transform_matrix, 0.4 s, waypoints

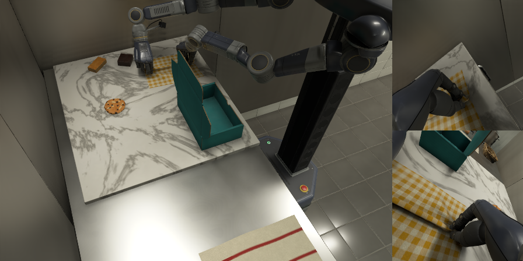R 600 -357 16, 0 -1 -100, 19 98 -1, 0, tips 15 36 126, 24 48 125, 7 48 126, -10 41 57, -22 41 51. L 407 -350 16, 0 0 -100, -1 100 0, 0, tips 15 -36 126, 24 -48 125, 8 -49 126, -10 -42 57, -22 -42 51. Base. Camera 914 749 986, -29 -57 -77, -90 43 2
right matrix: -0.982 0.189 -0.003 0.600 0.189 0.982 -0.007 -0.357 0.002 -0.007 -1.000 0.016; gripper: 0.000; thumb: 0.015 0.036 0.126; index: 0.024 0.048 0.125; middle: 0.007 0.048 0.126; ring: -0.010 0.041 0.057; little: -0.022 0.041 0.051
left matrix: -1.000 -0.010 0.003 0.407 -0.010 1.000 0.003 -0.350 -0.003 0.003 -1.000 0.016; gripper: 0.000; thumb: 0.015 -0.036 0.126; index: 0.024 -0.048 0.125; middle: 0.008 -0.049 0.126; ring: -0.010 -0.042 0.057; little: -0.022 -0.042 0.051
base: 0.000 0.000 0.000

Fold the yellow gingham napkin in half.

right matrix: -0.981 0.193 -0.006 0.596 0.193 0.981 0.000 -0.361 0.006 -0.001 -1.000 0.041; thumb: 0.016 0.056 0.119; index: 0.022 0.041 0.123; middle: 0.005 0.040 0.122; ring: -0.010 0.044 0.055; little: -0.021 0.041 0.051
left matrix: -1.000 -0.017 0.000 0.411 -0.017 1.000 0.012 -0.351 -0.001 0.012 -1.000 0.041; thumb: 0.017 -0.056 0.119; index: 0.022 -0.041 0.122; middle: 0.005 -0.040 0.122; ring: -0.011 -0.042 0.056; little: -0.021 -0.041 0.051
